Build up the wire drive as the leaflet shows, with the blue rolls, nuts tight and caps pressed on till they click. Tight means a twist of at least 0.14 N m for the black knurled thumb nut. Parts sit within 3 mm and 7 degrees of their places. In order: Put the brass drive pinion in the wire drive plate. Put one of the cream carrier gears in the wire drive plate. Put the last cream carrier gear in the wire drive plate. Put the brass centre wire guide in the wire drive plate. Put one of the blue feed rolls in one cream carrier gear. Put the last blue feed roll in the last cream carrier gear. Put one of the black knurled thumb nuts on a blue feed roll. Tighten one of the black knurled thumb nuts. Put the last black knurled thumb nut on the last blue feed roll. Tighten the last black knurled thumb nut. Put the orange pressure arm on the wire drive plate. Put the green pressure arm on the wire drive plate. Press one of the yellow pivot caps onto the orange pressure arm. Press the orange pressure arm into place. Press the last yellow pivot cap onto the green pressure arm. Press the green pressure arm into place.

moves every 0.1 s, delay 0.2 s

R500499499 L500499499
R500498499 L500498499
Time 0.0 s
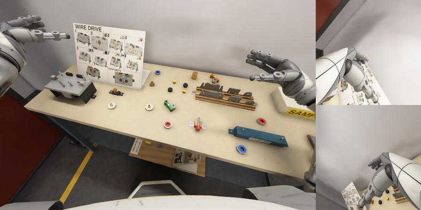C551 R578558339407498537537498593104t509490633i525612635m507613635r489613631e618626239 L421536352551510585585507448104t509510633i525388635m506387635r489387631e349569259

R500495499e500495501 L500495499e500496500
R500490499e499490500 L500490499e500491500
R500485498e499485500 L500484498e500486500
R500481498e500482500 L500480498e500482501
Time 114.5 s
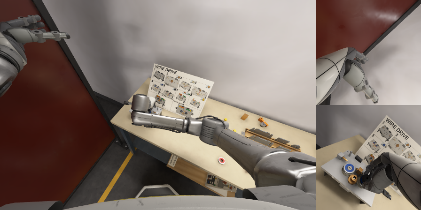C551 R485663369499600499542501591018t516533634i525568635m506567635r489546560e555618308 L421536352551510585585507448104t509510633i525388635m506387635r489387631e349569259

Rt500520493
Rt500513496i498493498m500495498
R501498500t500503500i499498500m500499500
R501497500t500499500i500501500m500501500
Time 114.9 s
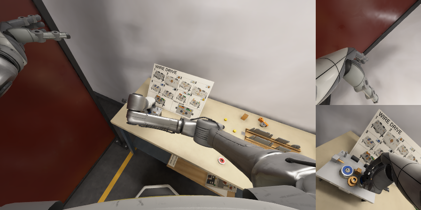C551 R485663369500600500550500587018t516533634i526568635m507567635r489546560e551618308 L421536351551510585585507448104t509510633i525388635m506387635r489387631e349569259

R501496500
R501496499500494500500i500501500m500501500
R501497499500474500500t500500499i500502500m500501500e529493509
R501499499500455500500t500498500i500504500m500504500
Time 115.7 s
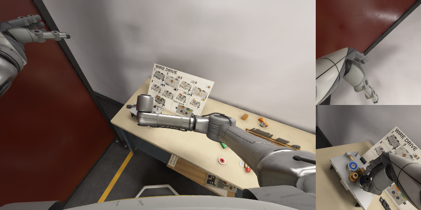C551 R484662369502600500500500600027t515529634i526573635m507572635r489546560e568613312 L421536351551510585585507448104t509510633i525388635m506387635r489387631e350569259

R501498499499445502500i500501500r500499507
R501498499499447502500i500501500r500499506e516444530
R502497499499453502500r500499505
R502497500498460501500r500499503
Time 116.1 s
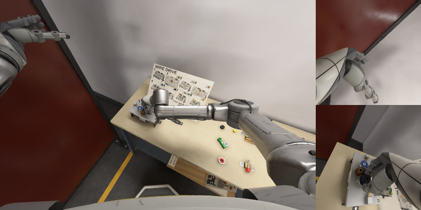C551 R484663369502600501430501571029t515528634i526573635m507573635r489545566e583599320 L421536351551510585585507448104t509510633i525388635m506387635r489387631e349569258

R502497500498464501500e478443527
R502497502499466501500r500500501
R501497501500467500500e477493507
R500497498499466500500
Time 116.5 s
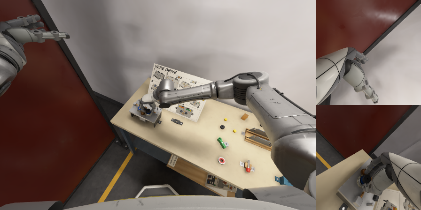C551 R484663369501600501402501518029t515528634i526573635m507573635r489544571e581575332 L421536351551510585585507448104t509510633i525388635m506387635r489387631e349569258

R501498498498458500500
R500498498499450500500
R499498497499445500500
R499498497499447499500
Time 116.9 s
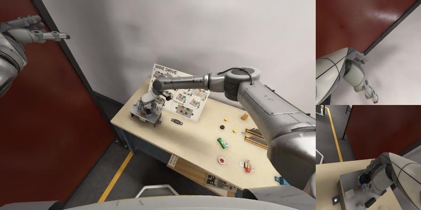C551 R485663370501600501403501476029t515528634i526573635m507573635r489544571e572576333 L421536351551510585585507448104t509510633i525388635m506387635r489387631e349569258

R499498496498464499500
hold
hold
hold
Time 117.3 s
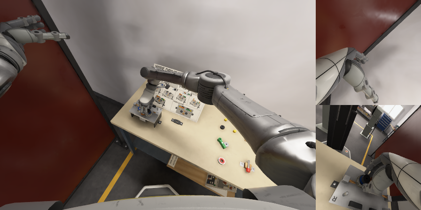C551 R485662369499600500447500415029t515528634i526573635m507573635r489544571e549579332 L421536351551510585585507448104t509510633i525388635m506387635r489387631e350569258

hold
hold
R500501499t500503500i500497500m500497500
R500502499t501505500i500495500m500495500
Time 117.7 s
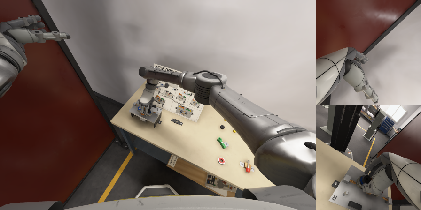C551 R484662369500600500449500414029t515528634i526573635m507573635r489544571e547579332 L421536351551510585585507448104t509510633i525388635m506387635r489387631e349569258

hold
R502500498t500499500i500495500m500495500
Rt500499500i500495500m500495500
R502499498501504500500t500502500i500499500m501500500
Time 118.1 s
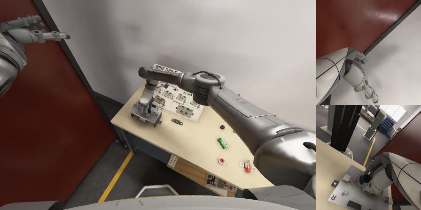C551 R484663369500600500448500414022t515530634i526569635m507569635r489544571e546580332 L421536351551510585585507448104t509510633i525388635m506387635r489387631e350569258

R502499499501522500500t501511498i499498499m500498499r500500499e529499504
R503500500501541500500t502519495i498494498m500495497r500500497
R503499499500552501500t502522493i498491497m499491496
R503499499500554501500t502519494i498490497r500500497e556490499
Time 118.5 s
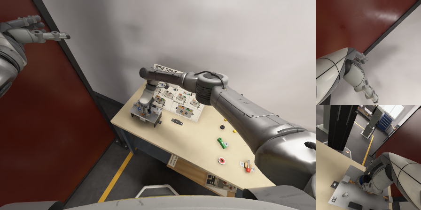C551 R485663369501600501439501421021t515530634i526568636m507567635r489544571e552579333 L421536351551510585585507448104t509510633i525388635m506387635r489387631e350569258

R501498498500545502500t501519494i498488496m499489496r500500497e538481502
R501498498501535502500t501518494m500489496r500500497
R501499499501529501500t501519494r500500497e511474505
R501499499501528501500t501519494r500501497
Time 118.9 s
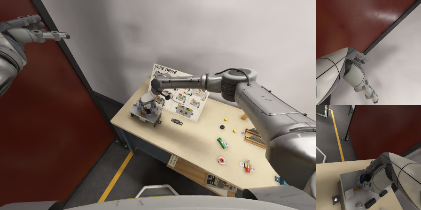C551 R484663370502600500402502479018t516533634i526568636m506567635r489544567e573575334 L421535351551510585585507448104t509510633i525388635m506387635r489387631e349569258

R501499497500528501500t501520494m500491496r500501497
R501499497500529502500t501520494r500501497
R501499497501530502500t501520494
R501499497501535501500t501520493r500501498
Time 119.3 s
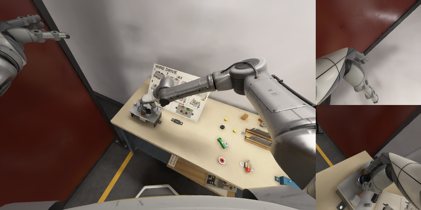C551 R485663370502600500402502520018t516533634i526568635m507567635r489545563e579569334 L421536351551510585585507448104t509510633i525388635m506387635r489387631e350569258

R501499498501544500500t501520494
R500499498501552500500t501520494r500501499e488557472
R500499498501556501500t501520494
R500499498502556500500t501520494e463541481
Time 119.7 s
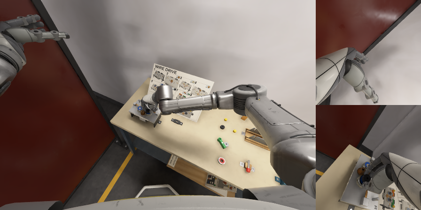C551 R484663369501600499424501565018t516533634i526568635m507567635r489546561e584591324 L421535351551510585585507448104t509510633i525388635m506387635r489387631e349569258

R500499499501555500500t501520493
R500499499501555499500t501520493
R500499499501555499500t501521493i498490497e439520487
R500499498501545498500t501521493
